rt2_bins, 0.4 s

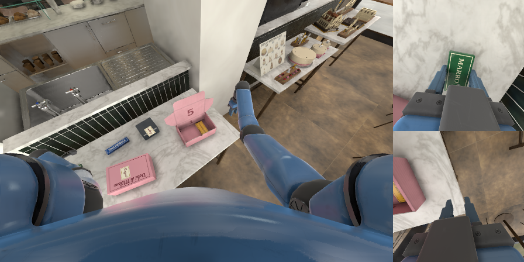R 670 -255 127, 0 0 -100, 49 -87 0, 30. L 272 752 50, -10 9 -99, 70 71 0, 54. Base. Head 0 60. Camera 97 1 866, 50 0 -87, 0 -100 0

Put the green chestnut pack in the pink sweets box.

0 128 128 128 128 128 128 174 138 100 182 129 128 128 116 128 128 128 128 128
